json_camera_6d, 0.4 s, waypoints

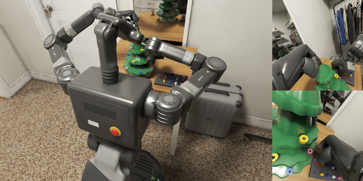R 109 -178 1138, -6 63 77, 47 -67 58, 1, tips 16 35 124, 16 57 125, 6 45 63, -10 43 56, -22 42 51. L 5 -352 1033, 62 65 44, -75 66 8, 0, tips 21 -44 80, 17 -48 124, 6 -44 74, -10 -40 66, -22 -39 60. Base. Camera 1596, -7 -71 -70
{"right": {"position": [0.109, -0.178, 1.138], "rotation": [-0.881, -0.400, 0.254, 0.469, -0.667, 0.579], "gripper": 0.001, "thumb": [0.016, 0.035, 0.124], "index": [0.016, 0.057, 0.125], "middle": [0.006, 0.045, 0.063], "ring": [-0.010, 0.043, 0.056], "little": [-0.022, 0.042, 0.051]}, "left": {"position": [0.005, -0.352, 1.033], "rotation": [0.239, 0.381, -0.893, -0.749, 0.657, 0.080], "gripper": 0.000, "thumb": [0.021, -0.044, 0.080], "index": [0.017, -0.048, 0.124], "middle": [0.006, -0.044, 0.074], "ring": [-0.010, -0.040, 0.066], "little": [-0.022, -0.039, 0.060]}, "base": [0.000, 0.000, 0.000]}

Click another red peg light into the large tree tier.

{"right": {"position": [0.108, -0.171, 1.147], "rotation": [-0.880, -0.401, 0.254, 0.470, -0.667, 0.578], "gripper": 0.000, "thumb": [0.017, 0.048, 0.119], "index": [0.018, 0.045, 0.121], "middle": [0.006, 0.044, 0.064], "ring": [-0.010, 0.043, 0.056], "little": [-0.021, 0.041, 0.051]}, "left": {"position": [0.005, -0.351, 1.035], "rotation": [0.240, 0.381, -0.893, -0.751, 0.655, 0.077], "gripper": 0.000, "thumb": [0.021, -0.044, 0.080], "index": [0.017, -0.045, 0.124], "middle": [0.006, -0.043, 0.074], "ring": [-0.010, -0.040, 0.067], "little": [-0.022, -0.039, 0.060]}, "base": [0.000, 0.000, 0.000]}
